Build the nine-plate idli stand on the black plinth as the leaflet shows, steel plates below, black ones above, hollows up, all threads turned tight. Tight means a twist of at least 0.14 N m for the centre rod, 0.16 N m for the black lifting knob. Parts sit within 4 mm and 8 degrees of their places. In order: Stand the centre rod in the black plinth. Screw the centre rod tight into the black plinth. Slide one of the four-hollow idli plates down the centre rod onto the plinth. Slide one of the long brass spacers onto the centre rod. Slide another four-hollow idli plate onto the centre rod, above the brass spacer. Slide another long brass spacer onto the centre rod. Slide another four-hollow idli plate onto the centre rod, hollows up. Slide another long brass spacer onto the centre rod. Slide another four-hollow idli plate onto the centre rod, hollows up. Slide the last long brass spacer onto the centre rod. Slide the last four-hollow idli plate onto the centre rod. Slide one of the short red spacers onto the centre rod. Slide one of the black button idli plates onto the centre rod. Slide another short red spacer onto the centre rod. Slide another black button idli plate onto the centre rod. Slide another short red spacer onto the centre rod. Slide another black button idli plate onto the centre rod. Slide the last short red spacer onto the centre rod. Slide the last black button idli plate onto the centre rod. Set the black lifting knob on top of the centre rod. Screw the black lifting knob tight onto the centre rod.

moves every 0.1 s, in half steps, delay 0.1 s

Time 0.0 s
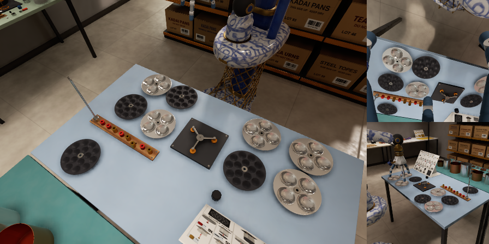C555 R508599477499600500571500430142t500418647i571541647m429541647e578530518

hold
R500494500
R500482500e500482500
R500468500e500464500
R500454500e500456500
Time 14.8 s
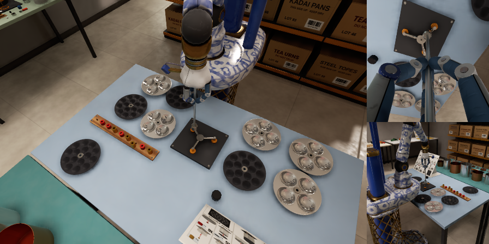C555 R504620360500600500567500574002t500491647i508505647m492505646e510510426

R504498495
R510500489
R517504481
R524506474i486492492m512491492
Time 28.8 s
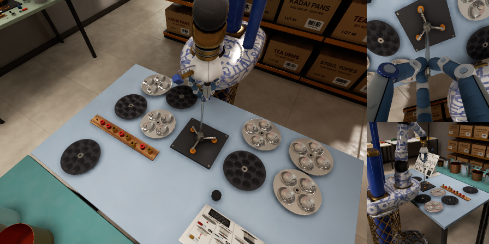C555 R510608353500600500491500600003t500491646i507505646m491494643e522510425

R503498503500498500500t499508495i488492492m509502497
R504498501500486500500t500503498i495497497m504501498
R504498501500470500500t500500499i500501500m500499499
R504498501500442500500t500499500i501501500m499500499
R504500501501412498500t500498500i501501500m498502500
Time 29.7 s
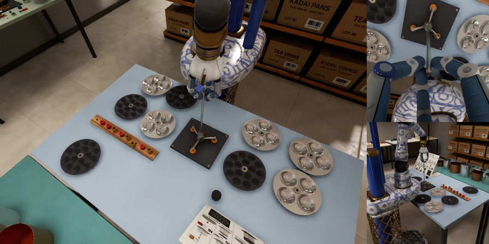C555 R511608353500600500422500562010t500486646i510508647m488496643e521510426

R501500498500394500500i501499499
R500498500501394498500t500501500i500499500m501500500
R498498499501392498500i501500501m501501501
R498500499501392498500t500500501m501505502
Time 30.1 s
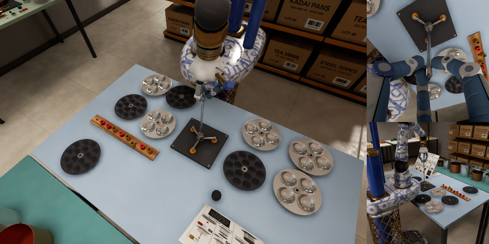C555 R511608353500600500401500488012t500486646i511507646m487497643e520510426

R500500500501394498500t500499500i501500500m500507502
R500500500498394499500t500499500m500507502
R500500500498394499500i501500500m499505501
R500500500501394498500
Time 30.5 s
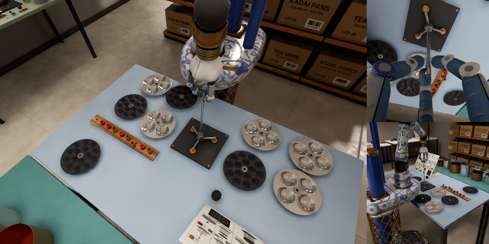C555 R511608353500600500439500421012t500485646i512508646m487504646e519510426

R500500500501392498500
R500500500500394500500m500501500
R499498502500394500500
R500498500500394500500
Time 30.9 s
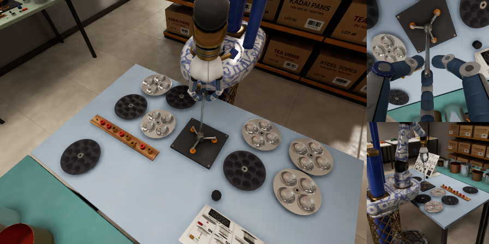C555 R511608353500600500513500401013t500485646i513508647m487506646e518510426

R500500500501392498500
R500500500501392498500
R500500500500394500500
R500500500500394500500
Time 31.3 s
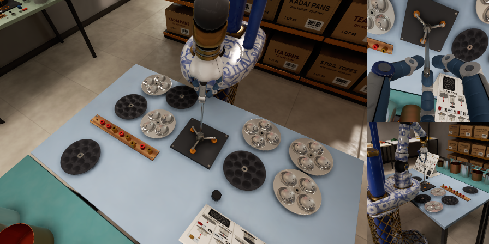C555 R511607353500600500580500440013t500485646i513508647m487507646e517510426

R500500500501394498500
R500500500501394498500
R500500500498394499500
R499498502498394499500
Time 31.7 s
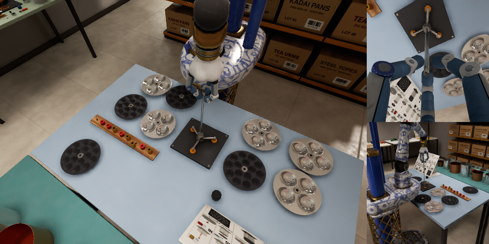C555 R511608353500600500599500514013t500485646i513508647m487507646e516510426

R499498502500394500500
R500500500500394500500
R501500498501410498500
R500500500501434498500
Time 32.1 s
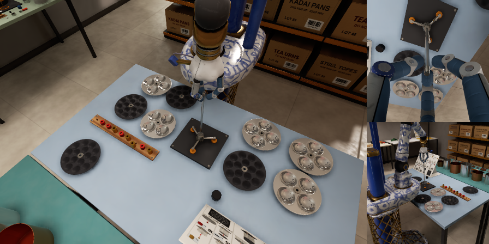C555 R511608353500600500560500580013t500485646i513508647m487507646e515510426

R500500500498462499500
hold
R500498500500498500500
hold
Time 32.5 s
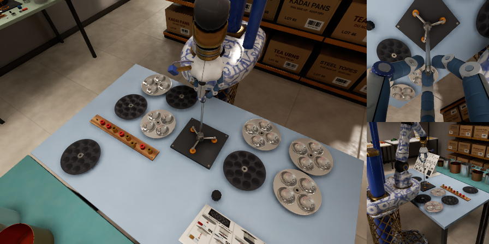C555 R511608353500600500531500595013t500485646i513508647m487507646e514510427

hold
R499500502500506500500t500501500i499499500m501500500
R499500502500512500500t500505500i496497500m504499500
R502500501500514500500
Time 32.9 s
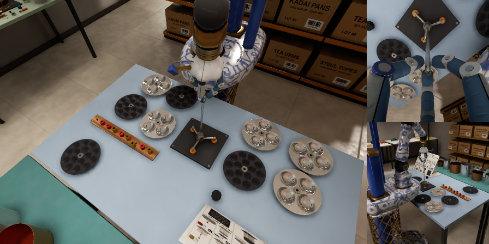C555 R511608353500600500533500594013t500485646i513508647m487507646e514510426

R502500501500514500500t500505500i496497500m503498500
R500500500500516500500t500499500i495497500m503498501
R500500500500520500500i500500499m503498500
R502500501500532500500m504498500
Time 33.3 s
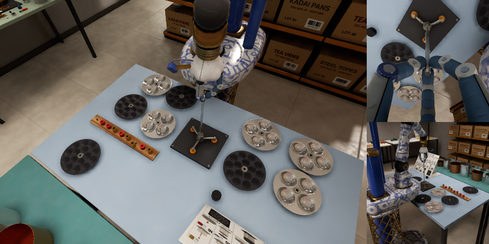C555 R511607353500600500543500590006t500488647i509505648m491505647e515510426

R500500500500550500500t500502500i498499499
R500500500500576500500t500506498i491496497m505497497
R500500500501598503500t500510495i486493493m509494493
R500500500501608503500t500512493i484491490m513492490
